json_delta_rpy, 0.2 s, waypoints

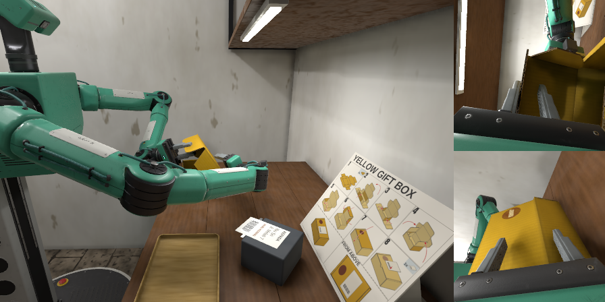R 664 -57 921, -32 94 -13, 37 0 -93, 80. L 547 -24 988, 83 -48 28, 32 0 -95, 30. Base. Camera 454 -936 1277, 24 92 -31, 97 -25 0

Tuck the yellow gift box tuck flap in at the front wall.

{"right": {"position": {"x": -0.8, "y": -0.2, "z": -1.0}, "rotation": {"roll": 0.0, "pitch": -0.9, "yaw": 0.0}}, "left": {"position": {"x": -7.3, "y": 0.0, "z": -15.2}, "rotation": {"roll": -0.1, "pitch": 9.6, "yaw": 0.0}, "grip": 0.40}, "base": {"forward": 0.0, "left": 0.1, "turn_left": 0.0}}
